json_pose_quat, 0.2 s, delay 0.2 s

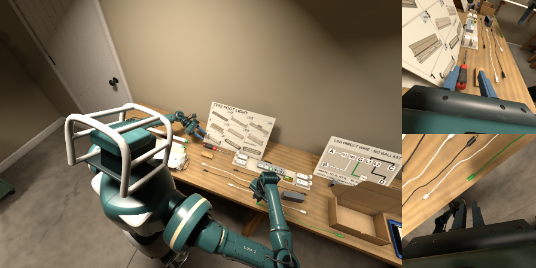R 397 -358 133, -1 -1 -100, -16 -99 1, 14. L 577 117 118, 18 -85 -49, -98 -21 1, 43. Base. Camera -67 -338 1050, 52 39 -76, 61 -80 1
{"right": {"position": [0.397, -0.358, 0.133], "rotation": [0.003, 0.997, -0.079, -0.007], "gripper": 0.014}, "left": {"position": [0.577, 0.117, 0.118], "rotation": [0.321, 0.672, -0.542, 0.390], "gripper": 0.043}, "base": [0.000, 0.000, 0.000]}

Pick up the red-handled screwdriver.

{"right": {"position": [0.398, -0.358, 0.132]}, "left": {"position": [0.584, 0.112, 0.087], "rotation": [0.310, 0.679, -0.548, 0.379]}}
